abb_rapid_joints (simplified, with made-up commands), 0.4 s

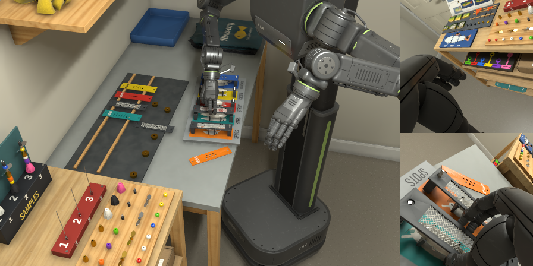R joints -1 59 -56 129 18 -39 17, 274 -127 886, 2 3 -100, 61 79 3, 33, tips 12 15 104, 20 61 106, 5 61 106, -8 36 47, -19 35 43. L joints 117 104 -101 136 -109 78 -137, 381 390 1206, 0 0 -100, -99 -17 0, 81, tips 13 10 103, 18 -89 104, 3 -90 105, -11 -90 102, -24 -88 86. Torso joints 871. Base. Camera 958 1016 1963, -35 -65 -67, -87 49 -2
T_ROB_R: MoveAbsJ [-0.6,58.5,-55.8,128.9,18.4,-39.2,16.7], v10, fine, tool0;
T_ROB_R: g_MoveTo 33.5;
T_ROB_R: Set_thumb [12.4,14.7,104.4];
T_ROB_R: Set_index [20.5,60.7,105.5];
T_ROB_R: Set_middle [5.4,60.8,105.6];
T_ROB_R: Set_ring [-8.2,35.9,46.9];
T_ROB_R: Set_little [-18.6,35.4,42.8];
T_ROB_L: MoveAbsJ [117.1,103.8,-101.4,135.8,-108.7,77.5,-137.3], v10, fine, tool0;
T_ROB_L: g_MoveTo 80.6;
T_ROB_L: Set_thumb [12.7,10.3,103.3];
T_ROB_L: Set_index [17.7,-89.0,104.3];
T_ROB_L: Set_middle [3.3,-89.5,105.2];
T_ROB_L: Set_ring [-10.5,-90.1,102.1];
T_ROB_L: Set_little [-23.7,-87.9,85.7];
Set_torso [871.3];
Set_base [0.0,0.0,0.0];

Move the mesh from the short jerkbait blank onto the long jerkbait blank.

T_ROB_R: MoveAbsJ [-1.0,57.3,-56.3,126.4,17.7,-37.7,16.1], v30, fine, tool0;
T_ROB_R: g_MoveTo 18.7;
T_ROB_R: Set_thumb [13.3,26.1,102.9];
T_ROB_R: Set_index [19.8,54.2,104.4];
T_ROB_R: Set_middle [5.5,54.7,104.1];
T_ROB_R: Set_ring [-8.3,35.6,47.1];
T_ROB_R: Set_little [-18.2,35.0,42.9];
Set_base [0.1,0.3,0.0];
